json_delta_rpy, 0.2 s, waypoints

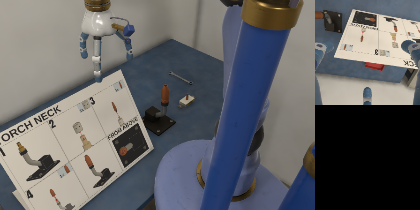R 382 212 1209, 0 0 -100, 0 100 0, 127, tips 0 -72 147, 62 36 147, -62 36 147. Base. Camera -265 391 1619, 67 -36 -65, -45 -89 2

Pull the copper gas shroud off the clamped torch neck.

{"arm": {"position": {"x": 8.1, "y": -55.1, "z": -29.1}, "rotation": {"roll": -0.2, "pitch": 0.0, "yaw": 0.0}, "grip": 0.79, "thumb": {"thumb_x": 0.0, "thumb_y": 6.8, "thumb_z": 0.0}, "index": {"index_x": -8.8, "index_y": -4.9, "index_z": 0.0}, "middle": {"middle_x": 8.8, "middle_y": -4.9, "middle_z": 0.0}}}
